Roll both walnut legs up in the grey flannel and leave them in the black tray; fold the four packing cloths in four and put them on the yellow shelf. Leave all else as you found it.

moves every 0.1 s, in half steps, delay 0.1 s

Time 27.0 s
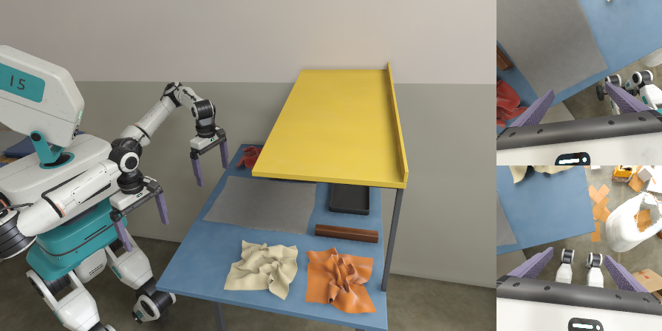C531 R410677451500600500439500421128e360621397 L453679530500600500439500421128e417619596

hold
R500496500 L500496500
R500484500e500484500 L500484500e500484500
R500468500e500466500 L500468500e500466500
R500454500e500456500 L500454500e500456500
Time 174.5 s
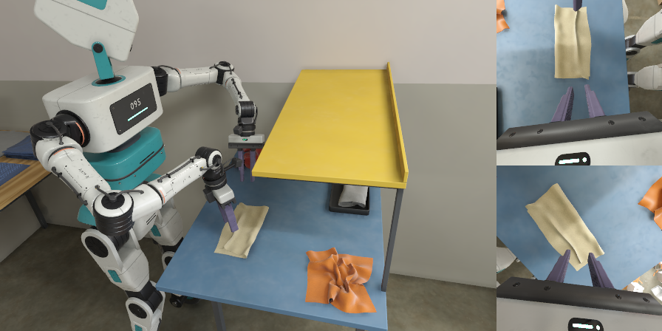C531 R471690473513599506544499410044e415622411 L484687532494595468402500518028e463609623

R504496518501534496500 L508492516494496502500
R504496518501532496500 L508494516494496500500
R504494518501532496500e511500513 L508494516494498500500
R502496518501532496500 L509494514494498502500
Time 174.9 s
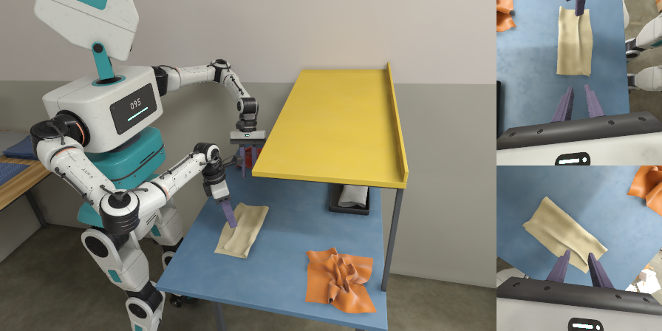C531 R472689476517599503523499403044e416624414 L486685535494593464401500515028e460608627

R504496518501532496500 L509494514496496501500
R503498520501532496500 L509494514494496500500
R501498521501532496500 L509496514494496500500
R501498521501530496500 L507498514496496501500
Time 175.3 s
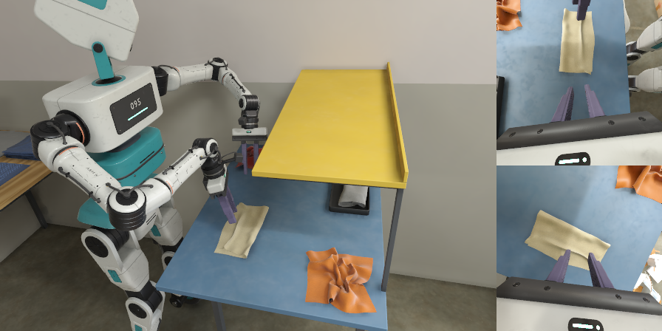C531 R473688481521598498496499400044e419625418 L488684538495591460401500513028e456607631

R503498516501526496500 L508498510496498501500
R502498512501520496500 L506498506496498501500
R501500508499512498500 L504498505
R499500504500506500500
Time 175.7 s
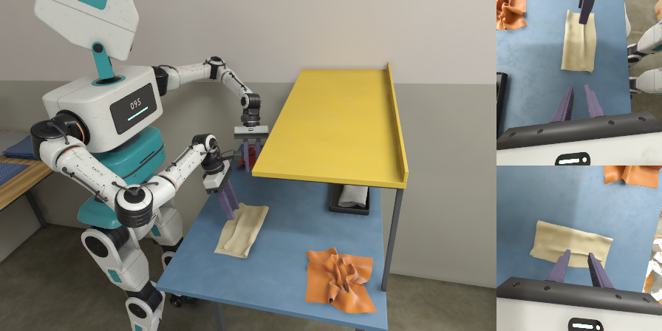C531 R473687484523597494478500403044e421627423 L489683541495590457401500511028e454606633

hold
hold
R505512502501500504500
R510524505503502508500
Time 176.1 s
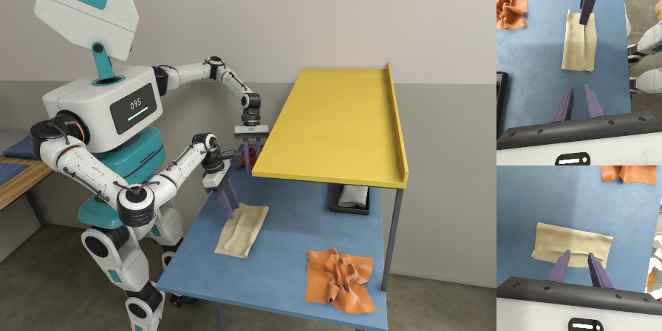C531 R473687485523597493473500404044e422627423 L489683541495590456401499510028e454606633

R516536509504504511500
R518540510505504515500
R517544511507504519500
R514542510507504519500
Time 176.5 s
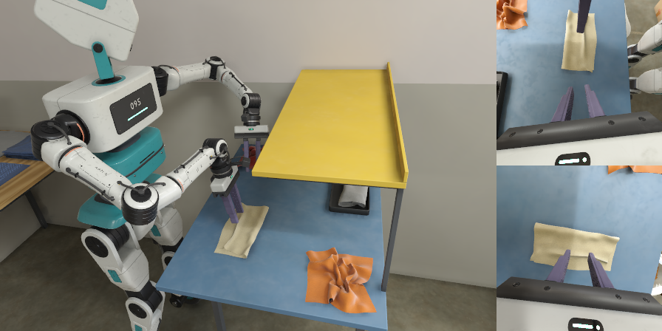C531 R476694486514599496471500404044e423629428 L489683541495590457401500510028e454606633

R511538507505504513500
R508532504503502508500
R505526502502500506500
R503520503502500506500
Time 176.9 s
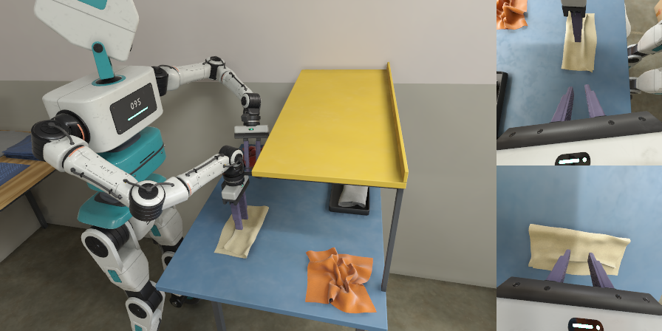C531 R479703488503600499469500405044e425632434 L489683541495590457401500510028e454606633

R503514501
R500508500503500501500
hold
R500502500500500500500
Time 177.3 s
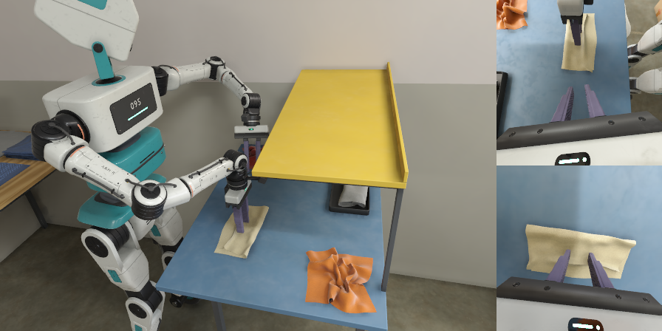C531 R479706488500600500469500405044e425633436 L489683541495590457401500510028e454606633

hold
R500500500
hold
R502506499
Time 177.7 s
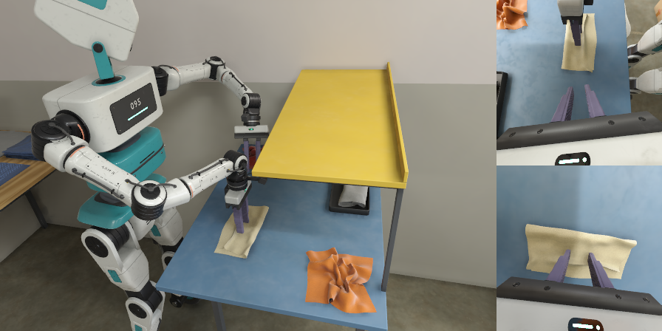C531 R479706488500600500469500405044e425633436 L489683541495590456401499510028e454606633

R502514499
R500518500
R498516501
R498514501
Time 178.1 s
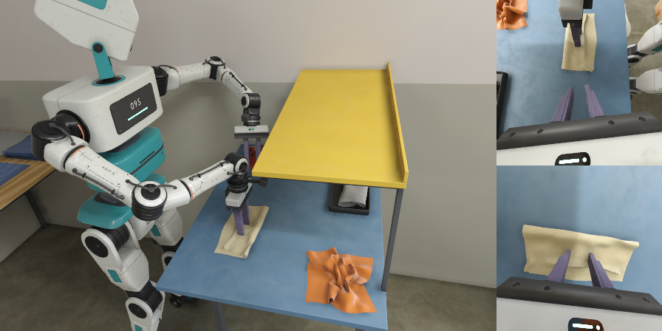C531 R479709488500600500469500405044e425634437 L489683541495590457401500510028e454606633

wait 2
R498512501
R498510501
R498508501500500500495
hold
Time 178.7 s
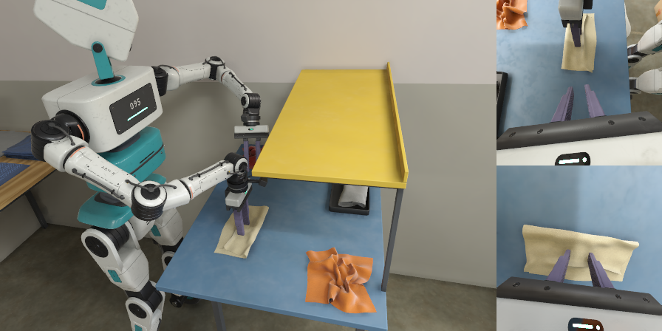C531 R479709488500600500469500405044e425634437 L489683541495590457401500510028e454606633

hold
hold
R498510501501500502495
hold
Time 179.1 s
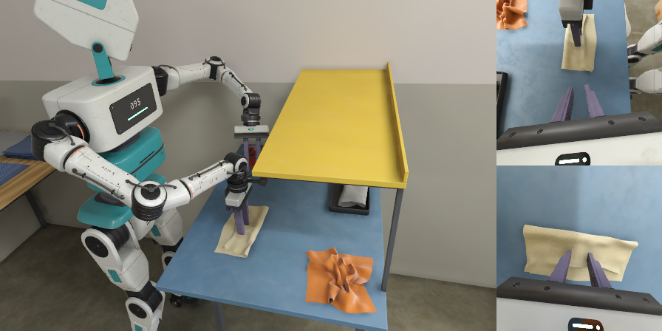C531 R479709488500600500469500405035e425634437 L489683541495590456401500510028e454606633

R497510499500500500495
hold
R499508498500500500495
hold
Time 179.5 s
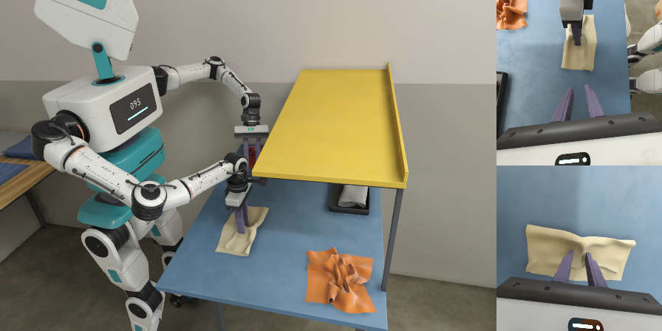C531 R479709489501600500469500405026e425634437 L489683541495590456401500510028e454606633

R499510498501500502495
hold
R497510499500500500495
hold
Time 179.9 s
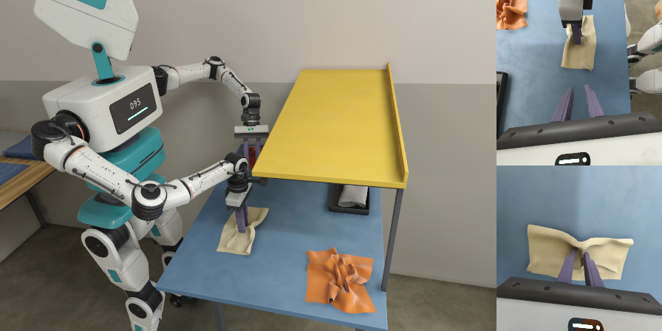C531 R479709489500600500469500405022e425634437 L489683541495590456401500510028e454606633

R497510499500500500495
hold
R497510499501500502494
R497510499501500502494
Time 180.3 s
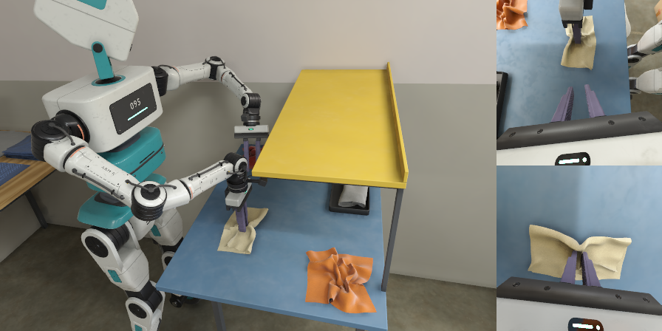C531 R479709489501600500469500405013e425634437 L489683541495590456401500510028e454606633

hold
hold
hold
R497508499
hold
R497510499
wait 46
R500502500
hold
R498500501
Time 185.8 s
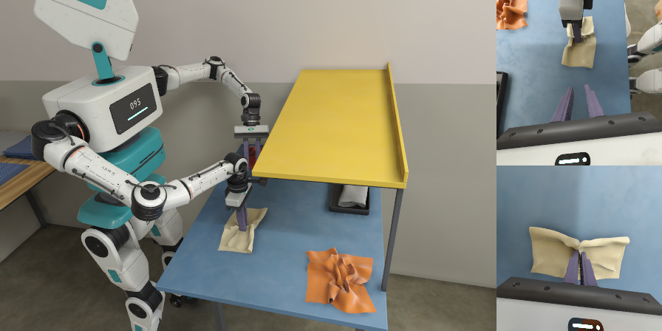C531 R479709488500600500469500405006e425634437 L489683541495590456401500510028e454606633

R497498499
R499494498500500500495
R500488500
R500484500
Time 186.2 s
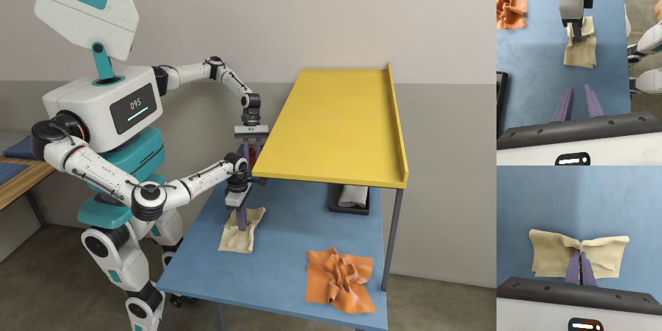C531 R479708488500600500469500405004e425634437 L489683541495590457401499510028e454606633

R500482500
R498474501
R496466501
R496460501
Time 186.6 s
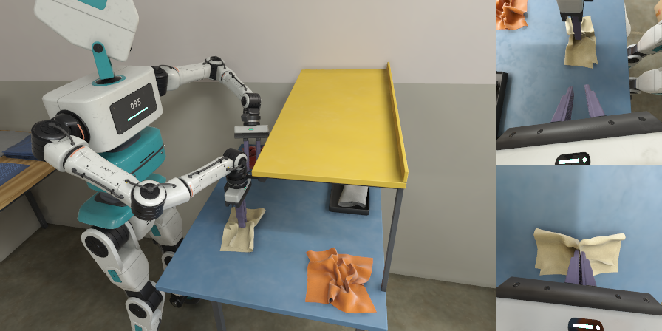C531 R479704488500600500469500405003e425633436 L489683541495590456401499510028e454606633

R494458502
R492454501
R490450501
R491448503
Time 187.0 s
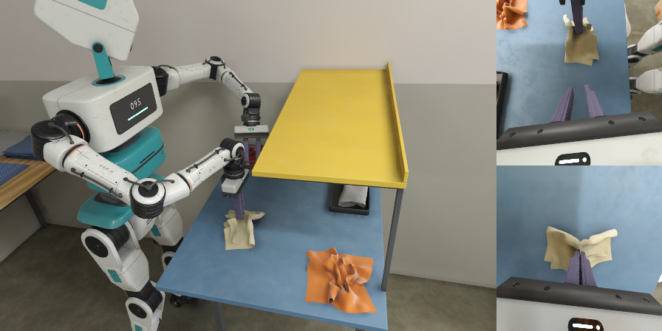C531 R477694489500600500469500405003e426630434 L489683541495590456401499510028e454606633

R491450503
R489450504
R489452504e508474493
R490456501
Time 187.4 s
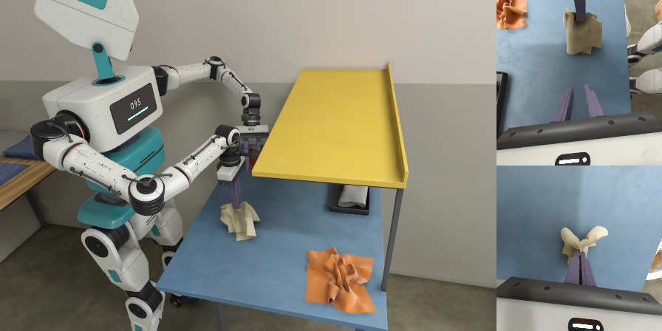C531 R475683490500600500469501405003e427626432 L489683541495590456401499510028e454606633

R492462501
R492472503
R494482502e505482496
hold
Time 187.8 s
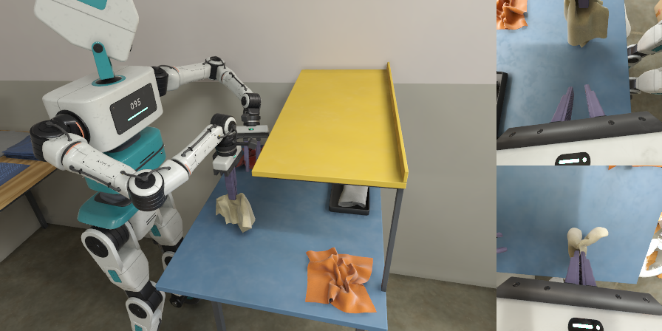C531 R473675490500600500469500405003e428622431 L489683541495590456401499510028e454606633

hold
R500500500
hold
hold
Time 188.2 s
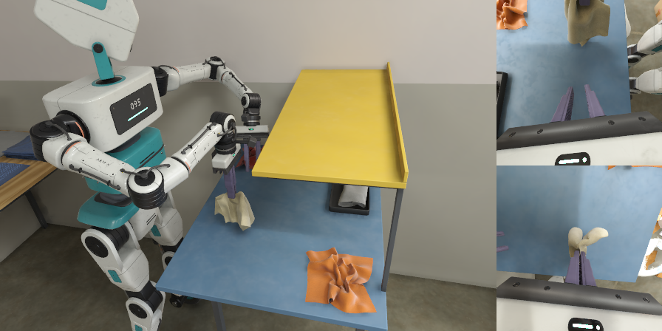C531 R473674490500600500469500405003e429620431 L489683541495590457401499510028e454606633

hold
hold
hold
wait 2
R501494496499494498500
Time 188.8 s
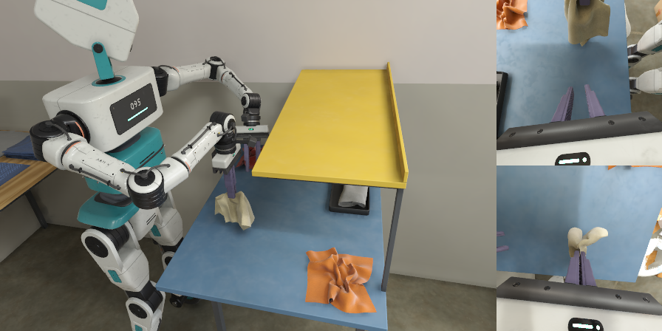C531 R473674490500600500469500405003e429620431 L489683541495590457401500510028e454606633

R504486492496488495500
R506476487495482493500
R507470483495478491500e500468483
R506466481495474491500e500452477
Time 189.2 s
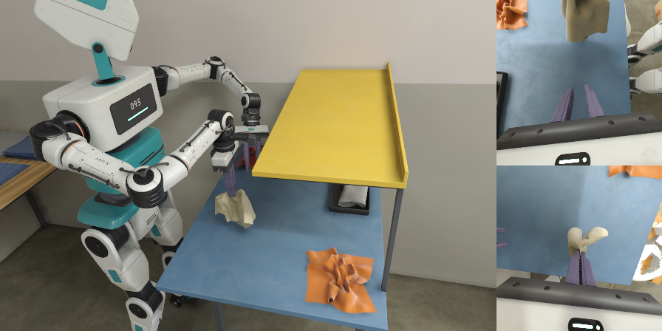C531 R474671488503600498477499403003e429618429 L489683541495590456401499510028e454606633

R505464479492472490500e498456477
R507462478492470490500
R507460478492470490500
R506460481492472490500
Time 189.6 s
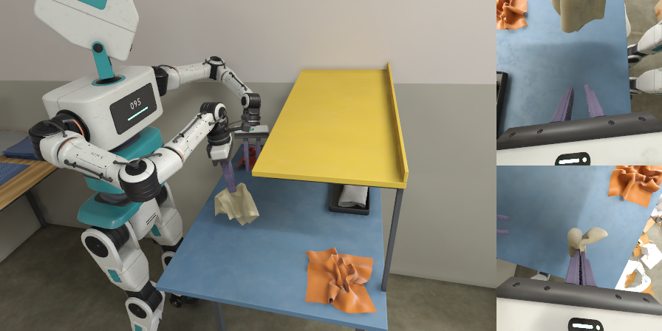C531 R475663484512599495497495400003e428609424 L489683541495590456401499510028e454606633

R506460481492472490500
R505458479492470490500
R505458479492470490500
R507458478490474489500
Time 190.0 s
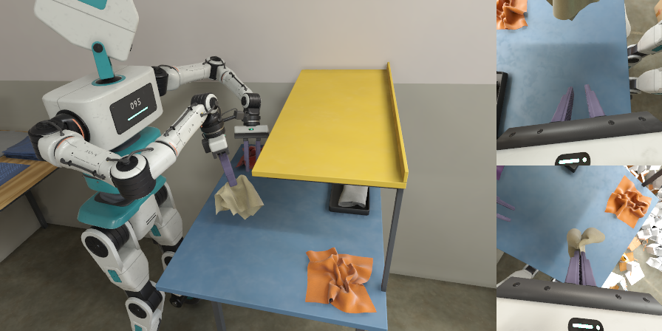C531 R476655480520598493516490402003e426604420 L489683541495590456401499510028e454606633

R507458477486474490500
R505456477483474489500
R505456477483476489500
R504456475483476489500
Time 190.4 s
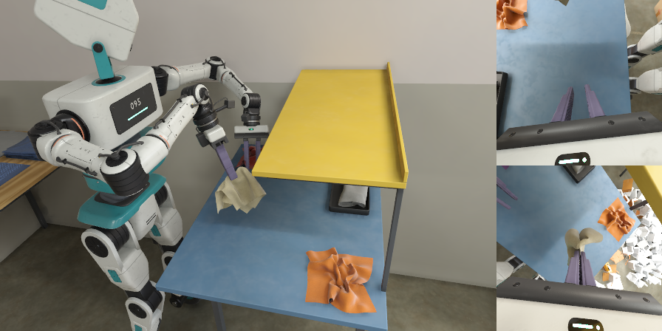C531 R478645475531595489537478410003e424598417 L489683541495590456401499510028e454606633

R504456475484474491500
R505456477484474491500
R505454477485474488500
R503450480485474488500e477466476
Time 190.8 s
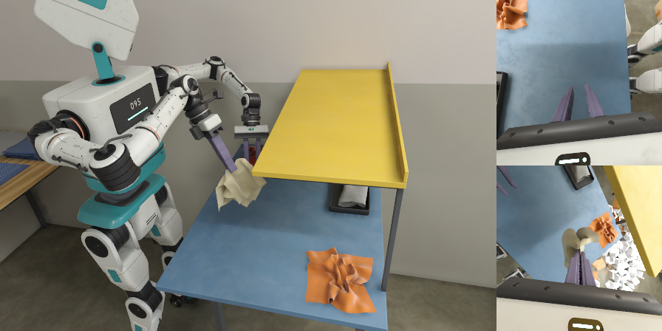C531 R479635470541590485551464422003e422592413 L489683541495590456401499510028e454606633

R503448480485476488500e479466482
R506444481483476489500
R507442483483474489500
R507434485483476489500
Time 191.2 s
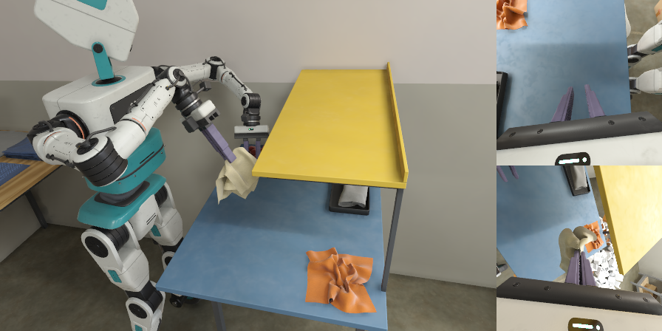C531 R479625466550585484559453435003e417586409 L489683541495590457401499510028e454606633

R507426485481478488500
R507412485479480488500
R507402485478480486500
R508396487478480486500e473438501
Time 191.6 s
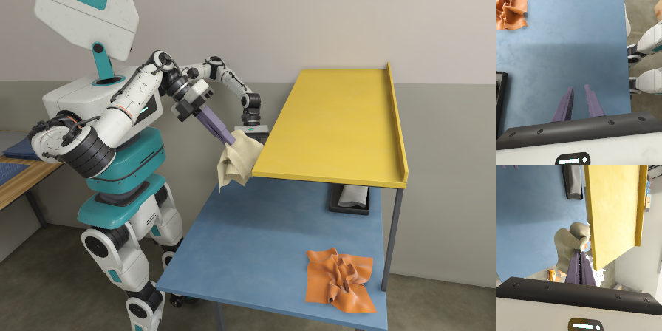C531 R481607462561577482565438456003e413578407 L489683541495590456401499510028e454606633

R510400486476482487500e466430501
R513412489478482486500e473450503
R520430491483484487500e484472502
R538446487488490491500
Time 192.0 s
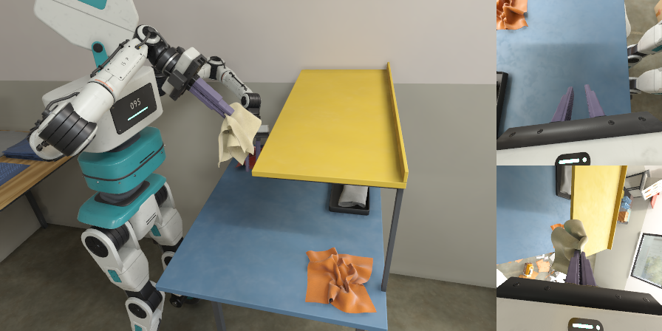C531 R483586459571567480563426477003e407566408 L489683541495590456401500510028e454606633

R555460483494498494500
R570472482498500494500
R576480480
R564486482501500496500
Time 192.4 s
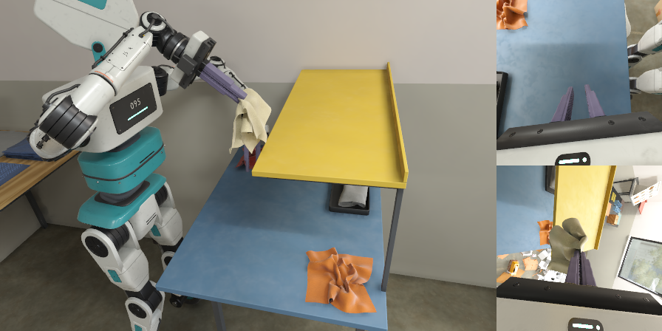C531 R494576456575563479561422483003e409564410 L489683541495590457401500510028e454606633

R547494488
R523498494499500496500
hold
hold
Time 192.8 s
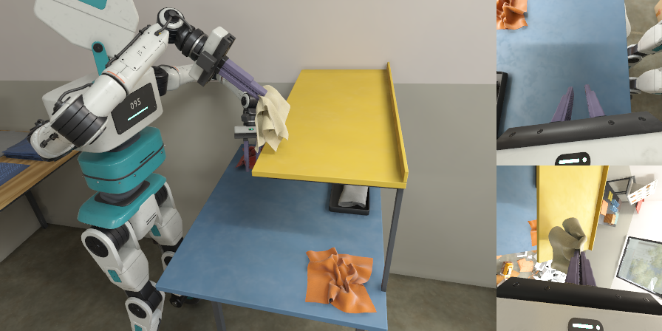C531 R504575453576562479560421483003e412565413 L489683541495590457401500510028e454606633

hold
hold
hold
hold
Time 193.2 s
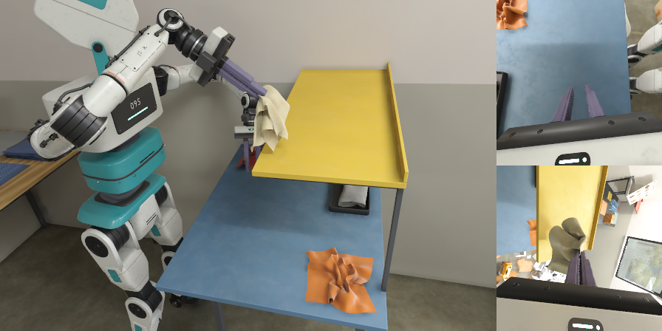C531 R505575453576561479559421484003e412565413 L489683541495590457401500510028e454606633

hold
hold
hold
hold
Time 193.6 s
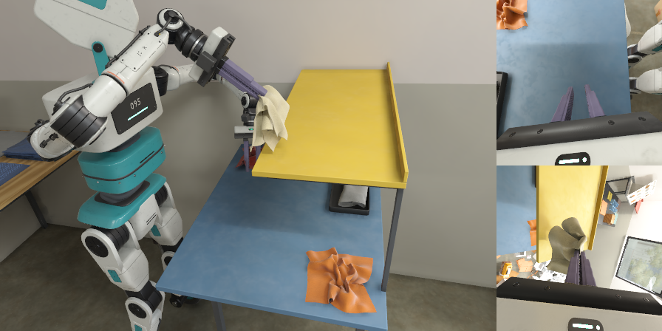C531 R505575453576561479559421484003e412565413 L489683541495590457401499510028e454606633

hold
hold
hold
hold
